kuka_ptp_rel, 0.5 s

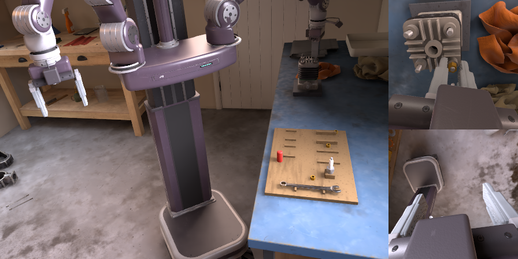R joints 42 15 -3 123 0 44 -42, 300 -405 366, 0 0 -100, 0 -100 0, 94. L joints 97 55 12 73 0 40 121, -1 677 174, 0 0 -100, -61 79 0, 20. Torso joints 856. Base. Camera 1156 -324 706, -82 26 -51, 37 92 -13

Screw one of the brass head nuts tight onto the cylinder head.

L: PTP_REL {A1 -0.01, A2 0.07, A3 0.40, A4 -0.87, A5 0.08, A6 0.57, A7 -46.32}
L: GRIP(0.0)
